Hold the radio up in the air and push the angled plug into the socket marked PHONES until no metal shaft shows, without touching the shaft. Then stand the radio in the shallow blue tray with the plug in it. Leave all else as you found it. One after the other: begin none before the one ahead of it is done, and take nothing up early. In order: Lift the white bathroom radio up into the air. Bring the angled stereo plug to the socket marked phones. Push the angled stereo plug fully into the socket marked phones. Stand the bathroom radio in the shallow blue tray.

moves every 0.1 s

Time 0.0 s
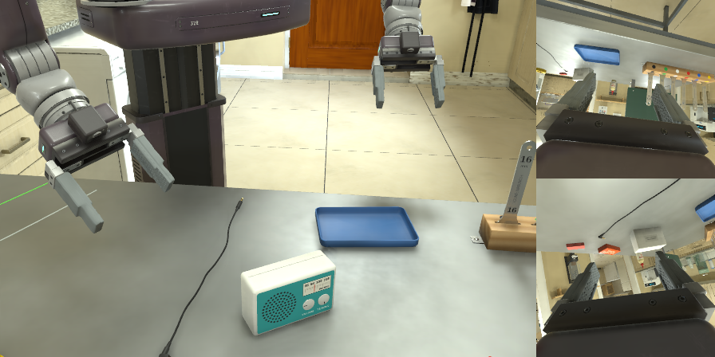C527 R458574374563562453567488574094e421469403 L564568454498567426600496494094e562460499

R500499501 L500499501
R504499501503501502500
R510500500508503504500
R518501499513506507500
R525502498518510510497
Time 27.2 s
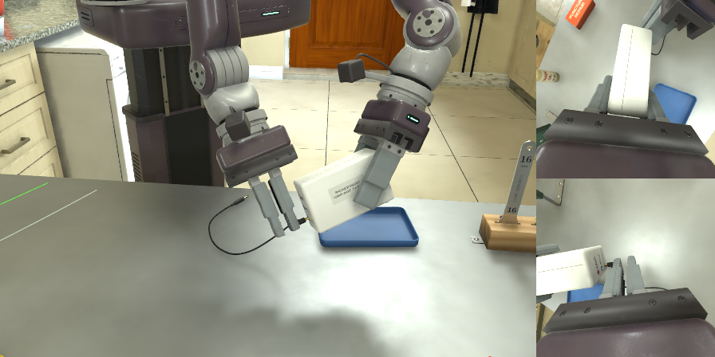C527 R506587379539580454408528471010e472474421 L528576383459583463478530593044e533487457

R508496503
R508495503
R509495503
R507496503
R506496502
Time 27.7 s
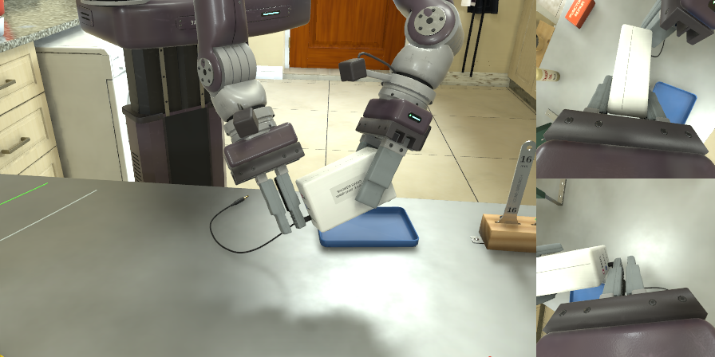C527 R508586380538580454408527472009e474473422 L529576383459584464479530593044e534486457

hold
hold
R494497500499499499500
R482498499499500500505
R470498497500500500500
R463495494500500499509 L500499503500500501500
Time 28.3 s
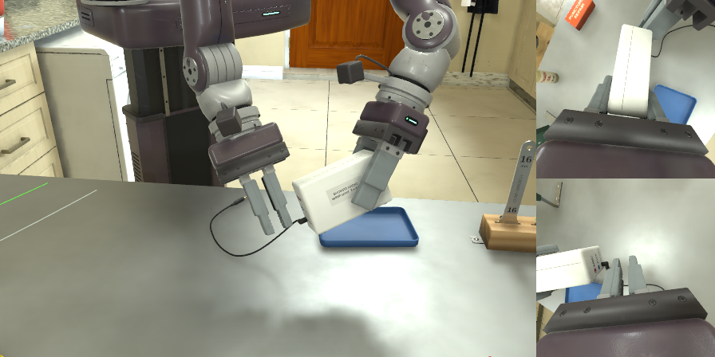C527 R503586379538580453408527472014e469472420 L527577383458583463478530593044e533487457

R461487490 L506500512502500504500
R465477486500500500512 L513502524505500508500
R470470482 L517506536507500513500
R473467481500500501506 L519510544509500518500
R479472485 L518513546510500520500
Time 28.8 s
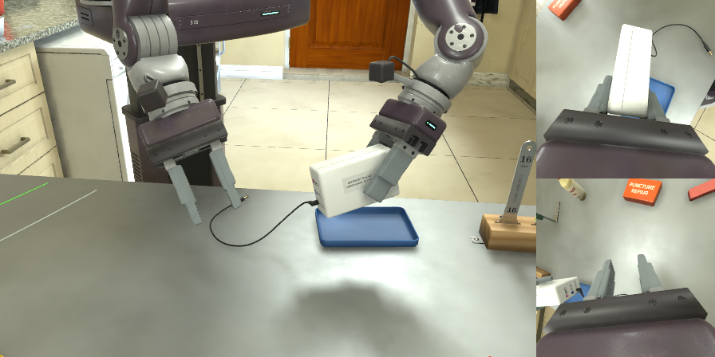C527 R483574371539580453408528472040e453461417 L534580396444577471474517595044e543491460

R485480489 L516514543510500518500
R492489493 L511521531508500513500
R496496498 L506527518504500508500
L502526509
L500518503
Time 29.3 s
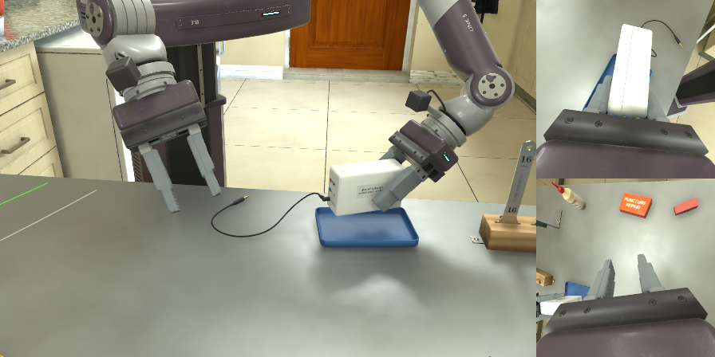C527 R478568367538580453408527472040e449457417 L539592410428567479472500596044e552507464

L499509501
hold
L500499502
hold
hold
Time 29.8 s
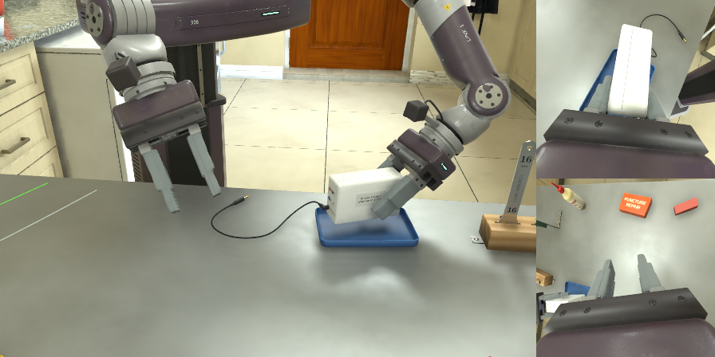C527 R478568367538580453408527472040e450457417 L539595410429567479472500596044e552509464

L501500500501500500500
L502502500
L503503500
L503503500
L503503500
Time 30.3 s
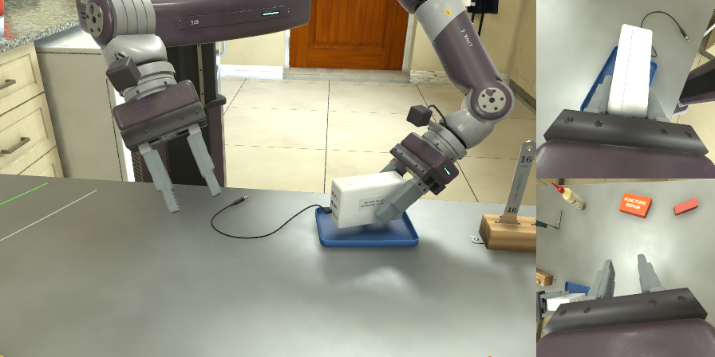C527 R478568367538580453408527472040e450457417 L541596409429567480472499596044e552512464

L502504501500499500500
L501504501
L500504501
L500504501
L500504501
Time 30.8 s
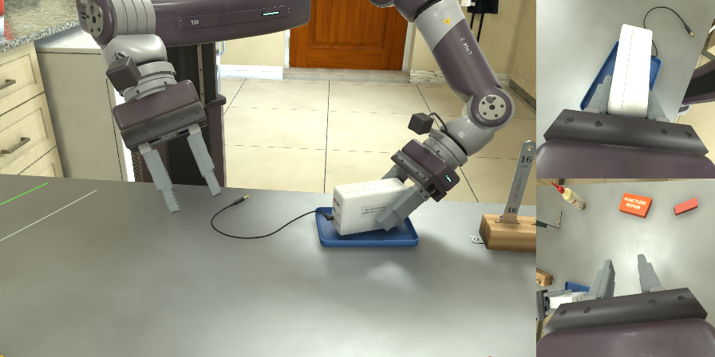C527 R478568367538580453408527472040e450457417 L541599409429567479471499596044e552516465

L500505502
L500504502
L500498502
hold
hold
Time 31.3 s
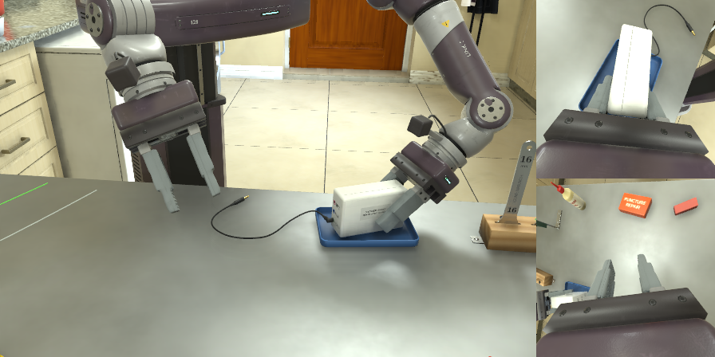C527 R478568367538580453408527472040e450457417 L541600409429567479471499596044e552517465

L499499501
hold
hold
hold
hold
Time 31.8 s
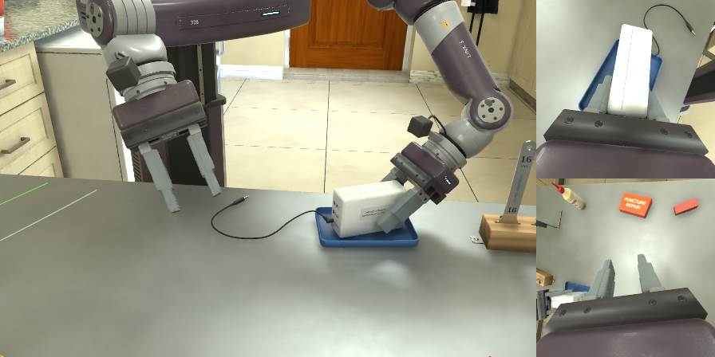C527 R478568367538580453408527472040e450457417 L541600409429567479471499596044e552517465

L500499501500500500512
hold
hold
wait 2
L503493503
L507486504
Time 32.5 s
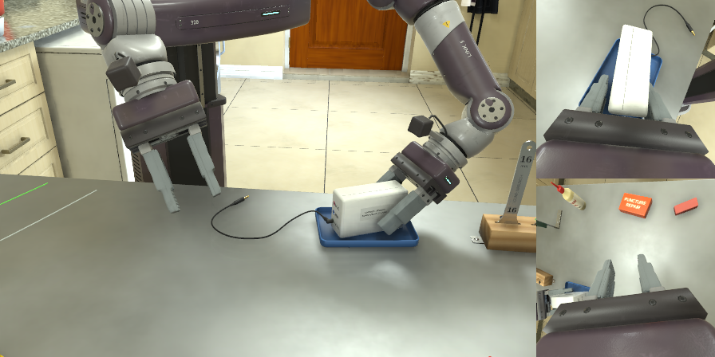C527 R478568367538580453408527472040e450457417 L542599409429567479471499596056e553516465

L512477505
L516469506
L518464506501501498500
L518461506501501496500
L517460506502500495500
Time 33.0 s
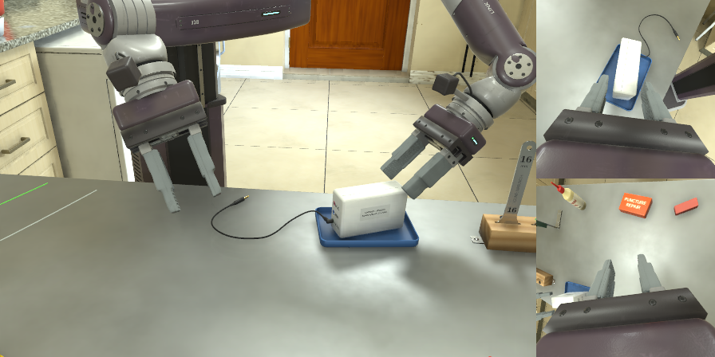C527 R479568367538580453408527472040e450457417 L549585411431569479471500596056e557500466

L517459506502500494500
L514465505502501495500
L511473504502501496500
L506485503
L502494502501500499500
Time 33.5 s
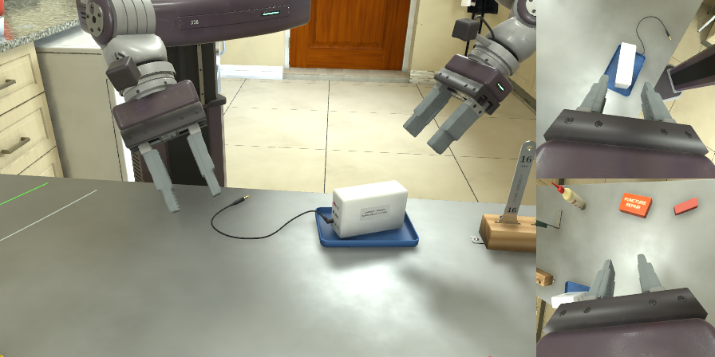C527 R478568367538580453408527472040e450457417 L557568414437576482471499596056e557486468

hold
hold
hold
hold
hold
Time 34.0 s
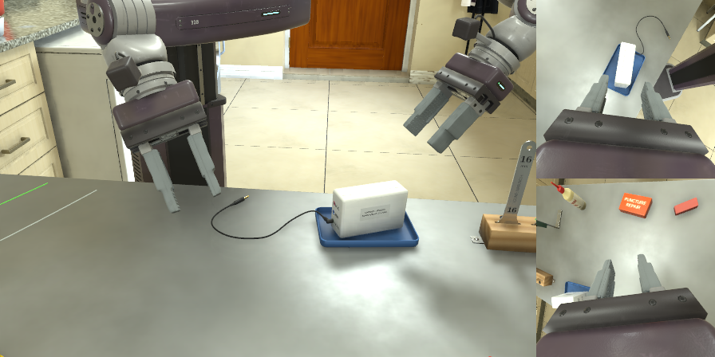C527 R478568367538580453408527472040e450457417 L557568414437576482471499596056e557485468

hold
hold
hold
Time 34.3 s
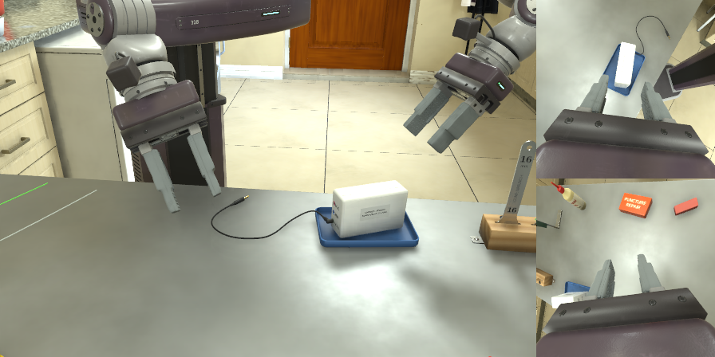C527 R479568367538580453408527472040e450457417 L557568414437576482471499596056e557485468

hold
hold
hold
hold
hold
hold
hold
hold
hold
L499499501
done
